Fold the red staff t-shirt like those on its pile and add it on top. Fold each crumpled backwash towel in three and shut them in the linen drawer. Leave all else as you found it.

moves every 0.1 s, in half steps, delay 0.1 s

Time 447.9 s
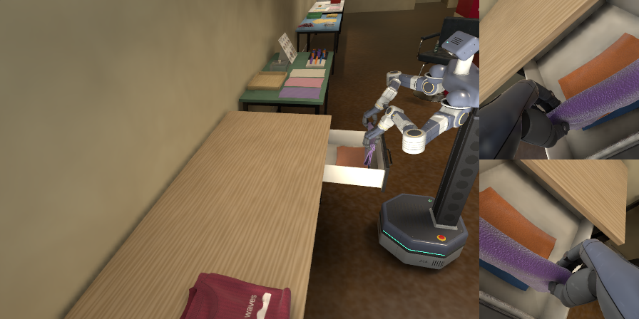C533 R693741694515599495406515529007t517537624i521559626m504558625r488552622l473555609e748687759 L674741634514599496595485471010t516463624i521439625m503439625r487444622l472442609e683686549

Rm500493498
hold
hold
Rt501521492l500499500
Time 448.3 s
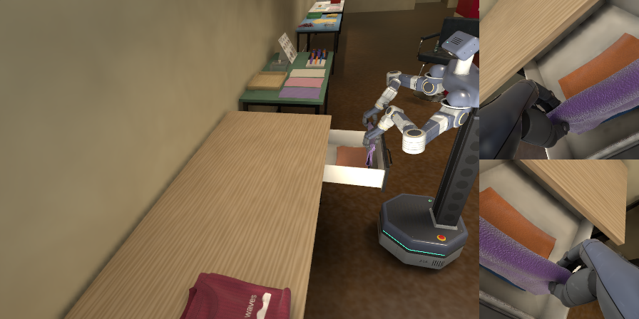C533 R693741694515599495406515529007t517536624i521559626m503558625r488552622l473555609e748687759 L674741634514599496595485471010t516463624i521439625m503439625r487444622l472442609e683686549

Ri499486495r500499500
hold
Rt501522492m501493497
Ri500485495
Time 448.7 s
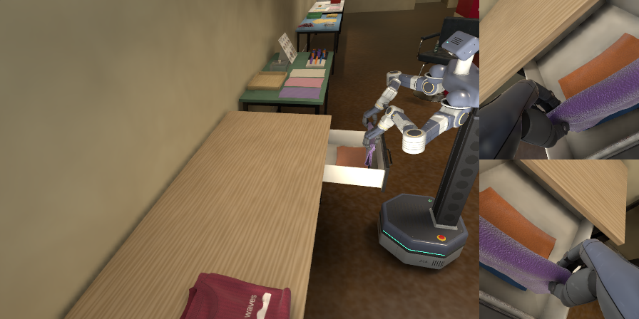C533 R693741694515599495406515529007t517537624i520559626m503558625r488552622l473554609e748687759 L674741634514599496595485471010t516463624i521439625m503439625r487444622l472442609e683686549

Rt501522491
Rl500499500
Rm500492497r500499500
hold
